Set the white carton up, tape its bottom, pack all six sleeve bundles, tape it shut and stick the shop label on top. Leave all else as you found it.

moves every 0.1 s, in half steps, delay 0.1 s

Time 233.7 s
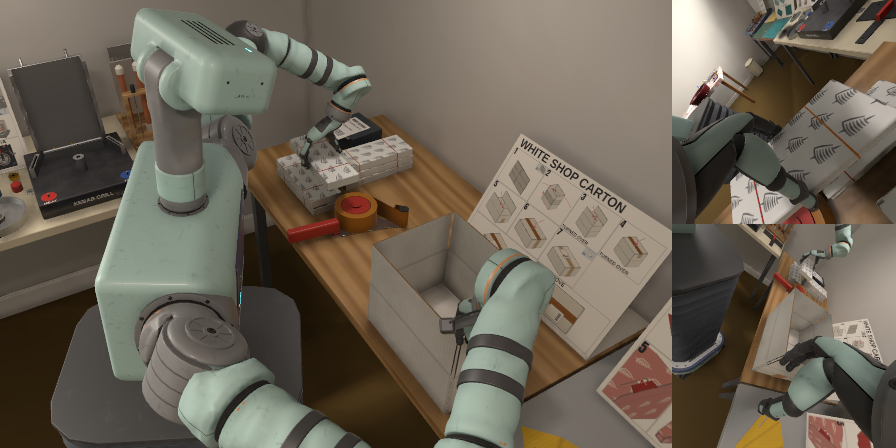C540 R541679390501598479493521598053t513506604i518572605m504572605e514653314 L487710564510599506588489546055t513490607i517427608m503420606e445630550

L554442395t501484499i500509500m501506500
L550442397498498498500t499521497i501483497m500500499
L533464434t499521498i501484497m500499499
L509486477t499516498i501493497m500501499
Lt500500498i500506498m500506500
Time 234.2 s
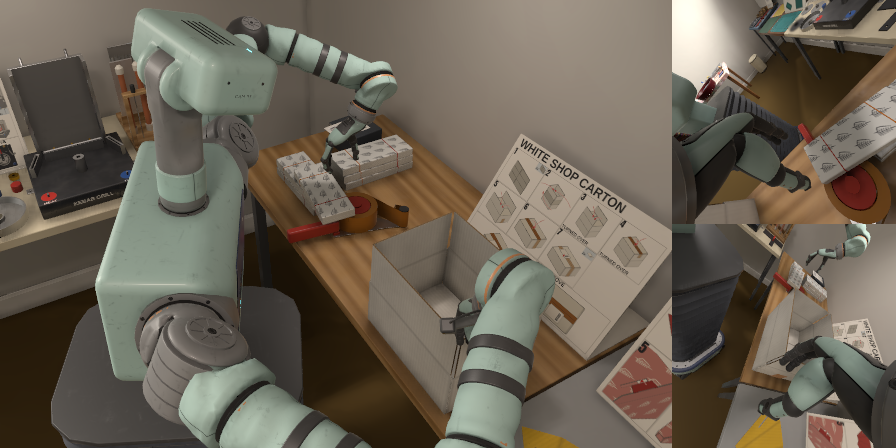C540 R542679390501598479493521598053t513506604i518572605m504572605e514653314 L497700545511599506587488547064t513498606i518422607m503422605e447629549

Lt500501499i500501499m500501500
L498498498500500500500t500505499i500494499m500495500
L493506507500502500500t500512500i500487500m500488500
L484520518500504500500t500515498i500485498m500485499
L474538533500508498500t500517494i500484494m500483495
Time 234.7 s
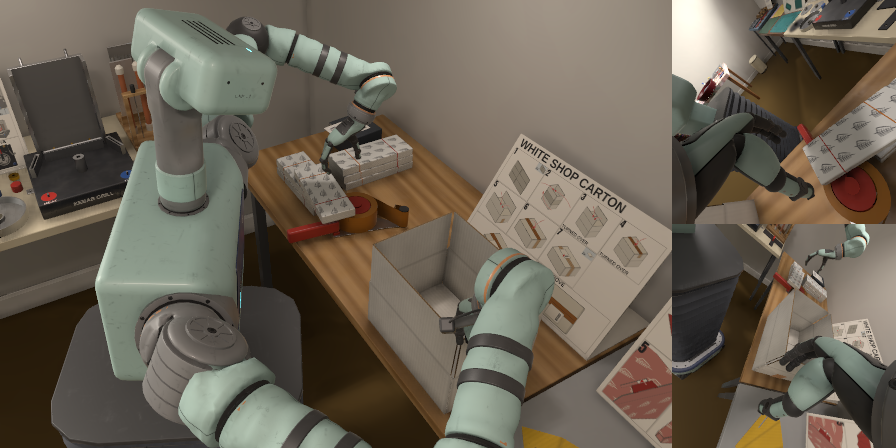C540 R542679390501598479493521598053t513506604i518572605m504572605e514653314 L496702547511599506588488546080t513507604i518414605m503415606e446629549

L463554549500510498500t500513494i500489494
L458560557498510498500t500508496i500493496
L458560557498512498500t500503498i500496497
L467548546500510498500i500497498
L477534531502506498500i500497497
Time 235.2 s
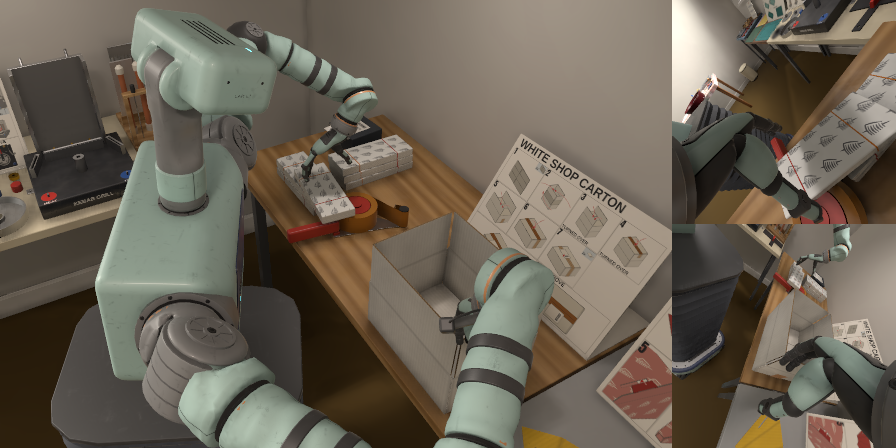C540 R541679390501598479493521598053t513506604i518572605m504572605e514653314 L486719562512599502592488537081t513518599i518406602m503403601e446632550

L486516514502504498500i500497497
L492502503i500497497
L498496498i500497497
Li500497497
L500498498i500497497
L500512498i501497497
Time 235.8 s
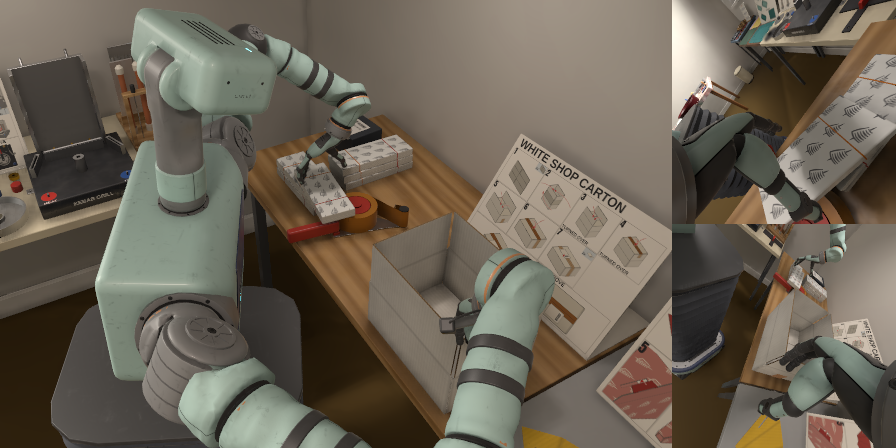C540 R541679390501598479493521598053t513506604i518572605m504572605e514653314 L485721564513599502593487535081t513518599i517406602m503403601e446633550

L498530498500500502500i501497497
L498544498i501497497
L498552498i500497497
L498542498i500497497
L498524498i500497497
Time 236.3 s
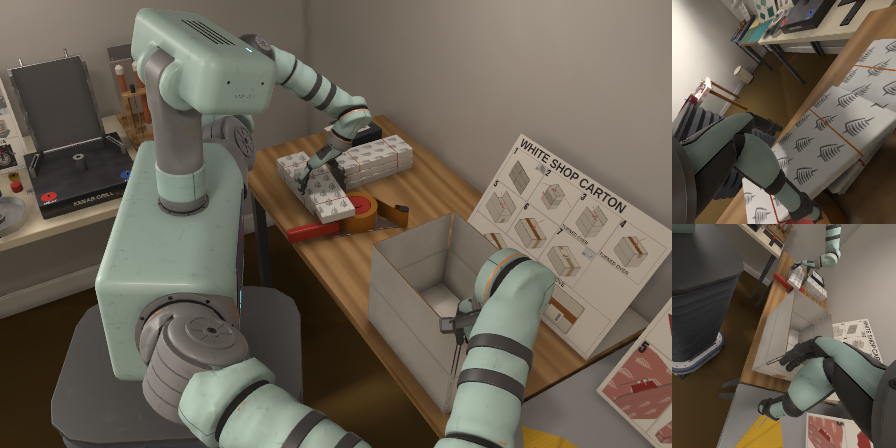C540 R542679390501598479493521598053t513506604i518572605m504572605e514653314 L485732564512599502593488536081t513518599i518406602m503403601e449641551

L498510498i500497497
Li500496497
Li500496497
Li500497497
Lt500498501i501500500m500501501
Lt500493504i500512503m500506504
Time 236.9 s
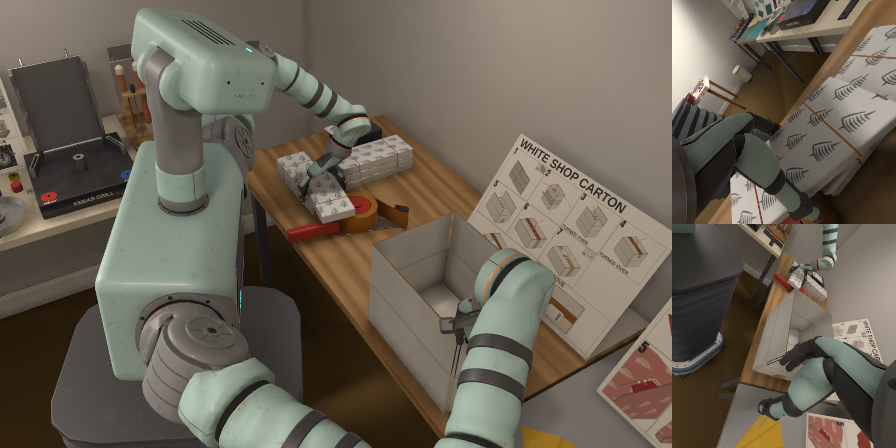C540 R541679390501598479493521598053t513506604i518572605m504572605e514653314 L485735564512599502593488535081t513518599i518406602m503403601e449642551

Lt500489505i500515503m500511504
Lt500490504i500503501m500512503
Lt500502499i500497499m500511502
Lm500507501
Lt500498500i500505501m500501500
